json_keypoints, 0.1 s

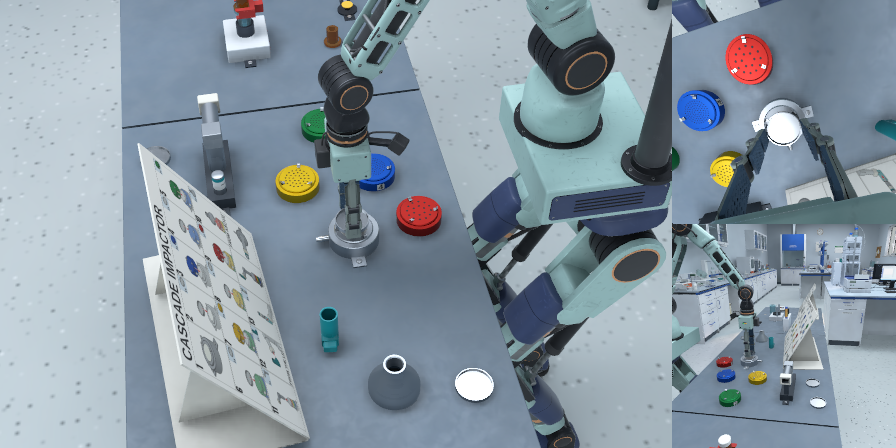R 405 79 872, 0 0 -100, 0 100 0, 57. Base. Camera 552 1170 2068, -7 -66 -74, -99 15 -3
{"arm": {"points": [405.2, 79.6, 992.0, 405.1, 41.2, 872.0, 405.1, 117.8, 871.9]}, "base": [0.0, 0.0, 0.000]}

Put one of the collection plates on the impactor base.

{"arm": {"points": [405.4, 79.5, 990.8, 405.4, 45.8, 870.8, 405.5, 113.2, 870.8]}, "base": [-0.1, 0.2, 0.000]}
